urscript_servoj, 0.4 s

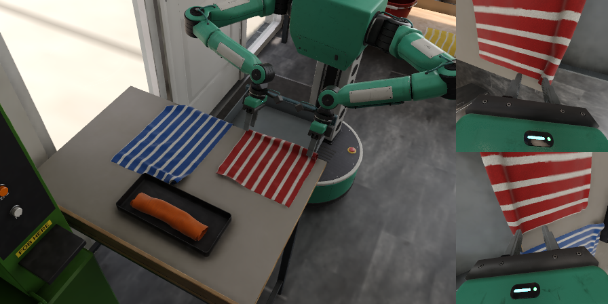R joints 90 27 -97 109 -115 78 -11, 596 -47 860, 39 4 -92, 92 10 39, 43. L joints 111 44 -123 120 -111 64 -3, 571 209 860, 39 4 -92, -91 -10 -39, 44. Torso joints 536. Base. Camera 1532 536 1941, -54 -39 -75, -59 81 0
servoj([1.5776, 0.4794, -1.6892, 1.8967, -2.0042, 1.3676, -0.1957]) # right
rq_move(154) # right
servoj([1.9429, 0.7701, -2.1418, 2.0983, -1.9296, 1.1205, -0.0446]) # left
rq_move(153) # left
set_torso([0.536])
set_base([0.000, 0.000, 0.0000])

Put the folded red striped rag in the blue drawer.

servoj([1.6162, 0.5147, -1.6821, 2.0682, -2.0981, 1.4258, -0.0632]) # right
servoj([2.0035, 0.8066, -2.1343, 2.2633, -2.0448, 1.1986, 0.0993]) # left
set_torso([0.538])
